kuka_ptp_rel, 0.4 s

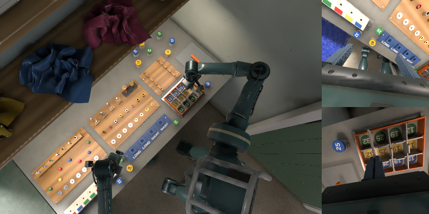R joints 55 101 -62 117 -82 88 -140, 280 -454 91, -15 6 -99, 39 92 0, 2. L joints 108 26 -91 89 106 -97 64, 472 90 231, 0 0 -100, 0 -100 0, 110. Torso joints 276. Base. Camera 292 -33 1239, 9 -21 -97, -93 -38 0

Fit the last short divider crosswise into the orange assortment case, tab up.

R: PTP_REL {A1 -0.89, A2 -0.34, A3 -1.00, A4 -0.16, A5 -0.77, A6 -1.58, A7 -0.14}
R: GRIP(0.1)
